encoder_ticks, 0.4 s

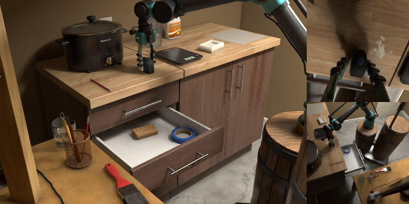R joints -71 41 106 0 90 26, 458 693 914, 0 0 -100, 71 -71 0, 53. Camera -970 494 1441, 89 11 -45, 11 -99 -2
1236,2513,3248,2046,3072,2349,53

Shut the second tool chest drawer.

1208,2420,3280,2035,3051,2377,53
